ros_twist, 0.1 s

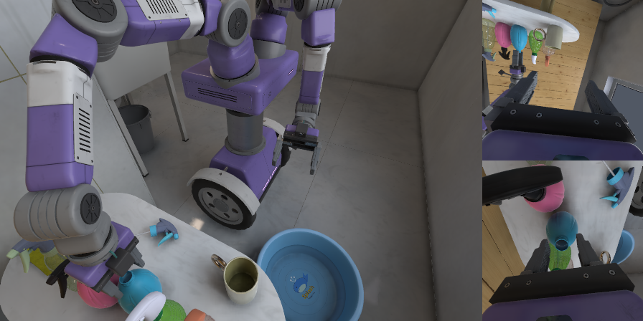R 101 -705 558, 0 0 -100, -11 99 0, 52. L 302 -285 597, 14 -96 -26, 99 15 0, 94. Camera 393 -740 1025, -36 64 -68, 88 47 -2

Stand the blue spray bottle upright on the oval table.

right_twist: {linear: {x: 0.001, y: 0.002, z: 0.042}, angular: {x: 0.00, y: 0.00, z: 0.00}}
right_gripper: {position: 0.052}
left_twist: {linear: {x: 0.000, y: 0.000, z: 0.000}, angular: {x: 0.00, y: 0.00, z: 0.00}}
left_gripper: {position: 0.094}
